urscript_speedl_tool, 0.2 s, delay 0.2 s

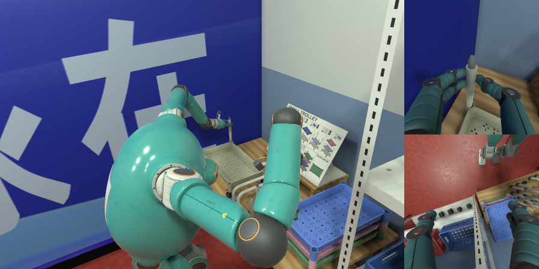R 176 560 629, 0 100 0, -13 0 99, 126, tips 0 -75 146, 12 74 147, -12 74 147. L 95 860 1701, 65 40 65, 71 -1 -70, 13, tips 0 14 145, 12 -15 146, -12 -16 146. Base. Camera 1660, -5 48 88, 99 10 0

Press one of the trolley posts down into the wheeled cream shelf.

speedl(in_tool([0.000, 0.000, 0.000, 0.00, 0.00, 0.00]), a=5) # right
rq_move(0) # right
set_thumb([0.000, 0.000, 0.000]) # right
set_index([0.000, 0.000, 0.000]) # right
set_middle([0.000, 0.000, 0.000]) # right
speedl(in_tool([-0.038, 0.000, 0.016, 0.00, 0.00, 0.00]), a=5) # left
rq_move(255) # left
set_thumb([0.000, 0.000, 0.000]) # left
set_index([0.000, 0.000, 0.000]) # left
set_middle([0.000, 0.000, 0.000]) # left
set_base([0.000, 0.000, 0.00])
